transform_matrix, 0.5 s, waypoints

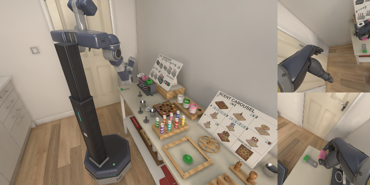R 481 76 174, -17 10 -98, 49 87 0, 17, tips 15 25 124, 15 69 125, 7 45 63, -10 43 56, -22 41 51. L 352 369 465, 0 0 -100, -100 0 0, 96, tips 15 12 123, 21 -106 124, 4 -106 125, -13 -107 122, -28 -104 102. Base. Camera -565 -930 803, 68 53 -51, 60 -80 -4
right matrix: -0.858 0.486 -0.167 0.481 0.477 0.874 0.096 0.076 0.193 0.002 -0.981 0.174; gripper: 0.017; thumb: 0.015 0.025 0.124; index: 0.015 0.069 0.125; middle: 0.007 0.045 0.063; ring: -0.010 0.043 0.056; little: -0.022 0.041 0.051
left matrix: 0.000 -1.000 -0.002 0.352 -1.000 0.000 -0.003 0.369 0.003 0.002 -1.000 0.465; gripper: 0.096; thumb: 0.015 0.012 0.123; index: 0.021 -0.106 0.124; middle: 0.004 -0.106 0.125; ring: -0.013 -0.107 0.122; little: -0.028 -0.104 0.102
base: 0.000 0.000 0.000

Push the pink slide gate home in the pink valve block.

right matrix: -0.858 0.493 -0.142 0.473 0.487 0.870 0.080 -0.039 0.163 0.000 -0.987 0.152; gripper: 0.002; thumb: 0.017 0.045 0.118; index: 0.018 0.049 0.119; middle: 0.007 0.045 0.062; little: -0.021 0.041 0.051
left matrix: 0.000 -1.000 -0.003 0.352 -1.000 0.000 -0.002 0.368 0.002 0.003 -1.000 0.465
